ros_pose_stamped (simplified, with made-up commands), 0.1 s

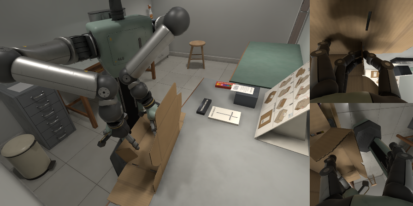R 410 -212 854, -34 11 -93, -85 -47 25, 126, tips 0 -76 145, 23 74 146, 0 74 147, -23 74 147. L 429 8 815, 33 36 -87, -60 80 10, 0, tips 0 10 142, 23 -80 145, 0 -4 144, -23 -1 145. Base. Camera 938 -312 1388, -72 38 -58, 51 85 -9
right_pose: {position: {x: 0.4102, y: -0.2119, z: 0.8543}, orientation: {x: 0.840, y: -0.512, z: -0.176, w: 0.041}}
right_gripper: {position: 0.1261}
right_thumb: {thumb_x: 0.0000, thumb_y: -0.0756, thumb_z: 0.1450}
right_index: {index_x: 0.0230, index_y: 0.0740, index_z: 0.1462}
right_middle: {middle_x: 0.0000, middle_y: 0.0741, middle_z: 0.1467}
right_ring: {ring_x: -0.0230, ring_y: 0.0742, ring_z: 0.1469}
left_pose: {position: {x: 0.4289, y: 0.0081, z: 0.8148}, orientation: {x: -0.295, y: 0.921, z: 0.123, w: 0.221}}
left_gripper: {position: 0.0000}
left_thumb: {thumb_x: 0.0000, thumb_y: 0.0105, thumb_z: 0.1419}
left_index: {index_x: 0.0230, index_y: -0.0795, index_z: 0.1447}
left_middle: {middle_x: 0.0000, middle_y: -0.0045, middle_z: 0.1445}
left_ring: {ring_x: -0.0230, ring_y: -0.0006, ring_z: 0.1449}
base: {forward: 0.0000, left: 0.0000, turn_left: 0.000}

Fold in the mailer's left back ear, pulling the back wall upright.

right_pose: {position: {x: 0.4240, y: -0.2027, z: 0.8343}, orientation: {x: 0.865, y: -0.478, z: -0.154, w: 0.001}}
right_thumb: {thumb_x: 0.0000, thumb_y: -0.0752, thumb_z: 0.1448}
right_index: {index_x: 0.0230, index_y: 0.0739, index_z: 0.1463}
right_middle: {middle_x: 0.0000, middle_y: 0.0737, middle_z: 0.1475}
right_ring: {ring_x: -0.0230, ring_y: 0.0739, ring_z: 0.1473}
left_pose: {position: {x: 0.4296, y: 0.0101, z: 0.8074}, orientation: {x: -0.296, y: 0.921, z: 0.127, w: 0.217}}
left_thumb: {thumb_x: 0.0000, thumb_y: -0.0053, thumb_z: 0.1338}
left_index: {index_x: 0.0230, index_y: -0.0730, index_z: 0.1475}
left_middle: {middle_x: 0.0000, middle_y: 0.0069, middle_z: 0.1401}
left_ring: {ring_x: -0.0230, ring_y: 0.0093, ring_z: 0.1405}
base: {forward: -0.0001, left: 0.0000, turn_left: 0.000}
